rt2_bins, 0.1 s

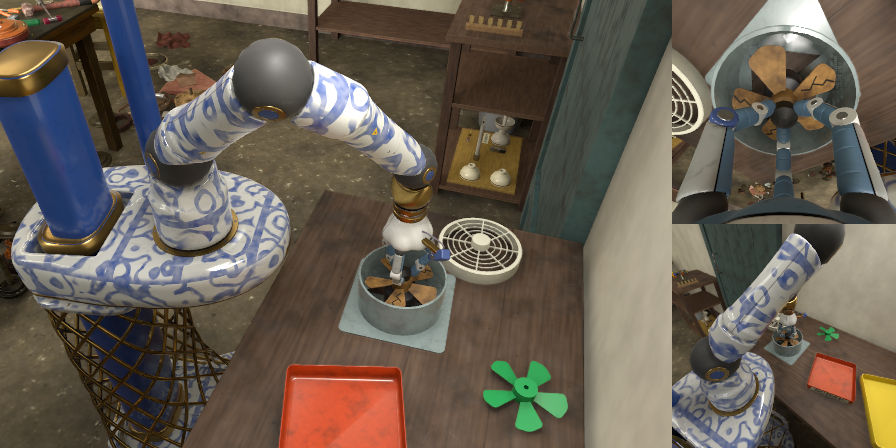R 460 2 95, 2 1 -100, -98 -20 -2, 25, tips 0 -20 147, 17 11 145, -19 10 146. Base. Camera 404 -755 879, -8 74 -66, 99 10 0

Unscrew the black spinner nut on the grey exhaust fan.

0 128 128 128 128 128 126 237 128 124 130 132 131 131 124 131 131 128 128 128
